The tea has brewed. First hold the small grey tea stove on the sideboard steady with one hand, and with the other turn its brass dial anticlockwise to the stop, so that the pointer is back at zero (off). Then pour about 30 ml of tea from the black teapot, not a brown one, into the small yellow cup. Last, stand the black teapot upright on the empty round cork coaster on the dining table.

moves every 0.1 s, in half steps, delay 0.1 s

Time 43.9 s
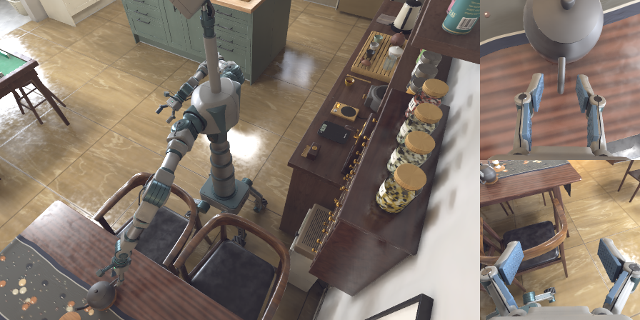C553 R391807553434541437431501573096e465786658 L362858343464587467433501574044e424752397

L507468519496502507500e448444521
L506482514496502505500e441464525
L511492511495500505500e441480525
L516492511495500505500e459484520
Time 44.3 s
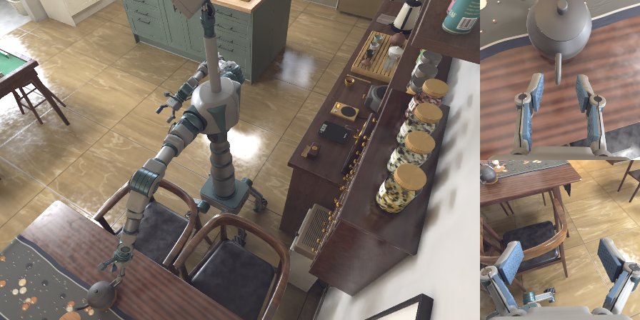C553 R391807553434541437431501573096e465786658 L363851346460584464433500575044e414739402

L514490508495500505500
L512486508495500505500
L512486508496500505500
L510484509496500507500
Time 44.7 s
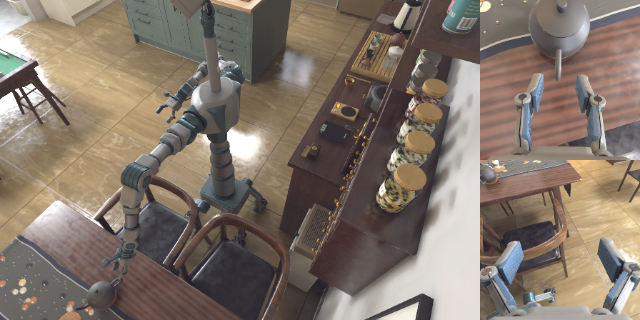C553 R391807553434541437431501573096e465786658 L366850348457581461433500574044e408736405

L508484508494500507500
L515478513491500510500
L525466522485500517500
L528460525482500520500
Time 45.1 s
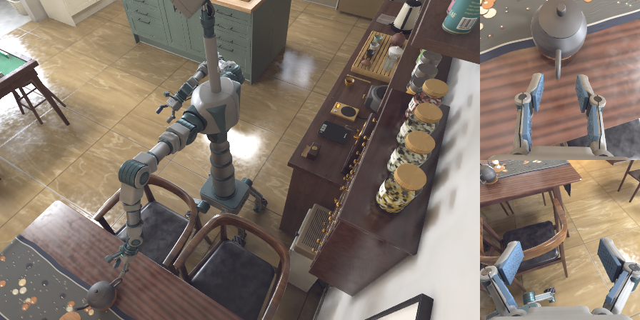C553 R391807553434541437431501573096e465786658 L368847350452576457433500574044e406733407

L525464522484500518500
L519476514490500512500
L509488505495500505500
hold
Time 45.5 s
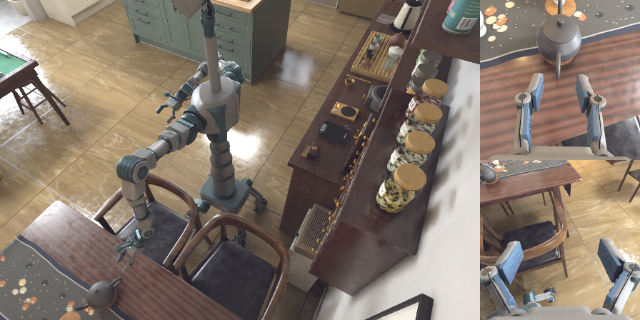C553 R391807553434541437431501573096e465786658 L373840354444565449433500574044e406728408

hold
hold
hold
L504498501
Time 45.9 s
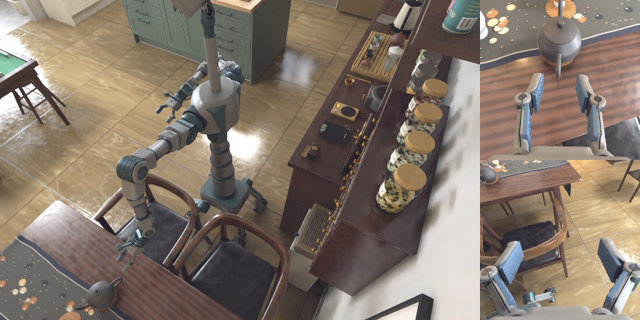C553 R391807553434541437431501573096e465786658 L373840354443564448433501574044e406729408

L502500501
hold
hold
hold
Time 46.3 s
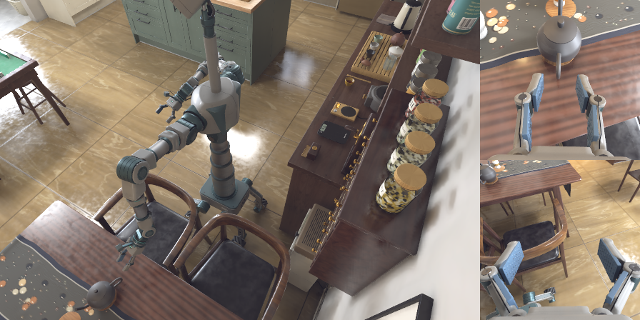C553 R391807553434541437431501573096e465786658 L373840354443564448433501574044e406729408

hold
hold
hold
hold
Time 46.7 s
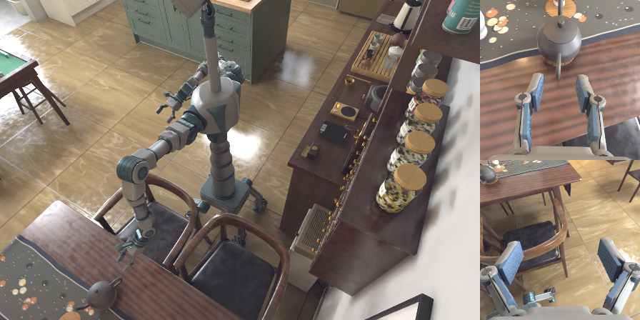C553 R391807553434541437431501573096e465786658 L373840354443564448433501574044e406729408

hold
hold
hold
hold
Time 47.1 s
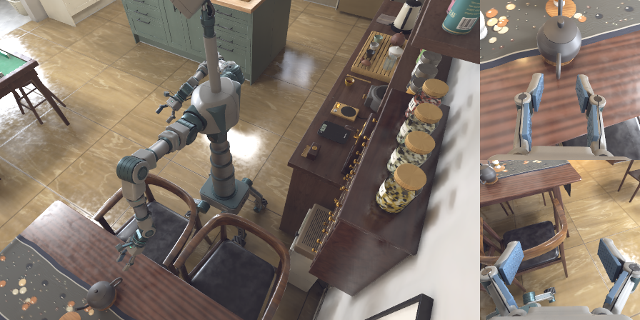C553 R391807553434541437431501573096e465786658 L373840354443564448433501574044e406729408

hold
hold
hold
hold
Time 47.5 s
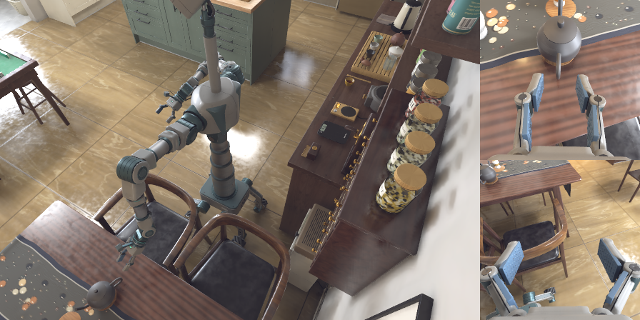C553 R391807553434541437431501573096e465786658 L373840354443564448433501574044e406729408

done
